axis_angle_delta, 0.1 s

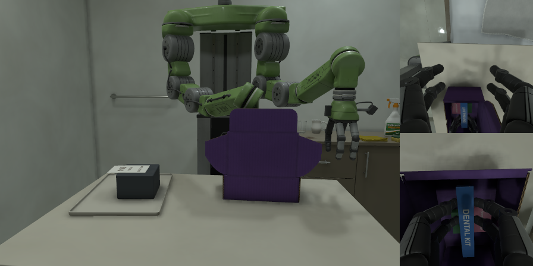R 479 98 45, -1 -1 -100, -100 -1 1, 23, tips 18 -20 146, 18 19 146, -18 19 146, -18 -19 147. L 482 368 142, 0 0 -100, 100 0 0, 80, tips 18 48 147, 18 -48 147, -18 -48 147, -18 48 147. Base. Camera 1366 74 341, -98 -13 -17, -13 99 0

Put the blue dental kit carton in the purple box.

right position: 0.0 0.0 -1.0; rotation: 0.55 -0.84 0.07 0.3; gripper: 0.8; thumb: 0.0 0.7 -0.2; index: 0.0 -0.9 -0.3; middle: 0.0 -0.9 -0.3; ring: 0.0 1.1 -0.4
left position: 0.0 0.0 0.0; gripper: 8.0; thumb: 0.0 0.1 0.0; index: 0.0 0.0 0.0; middle: 0.0 0.0 0.0; ring: 0.0 0.0 0.0
base: 0.0 0.0 0.0
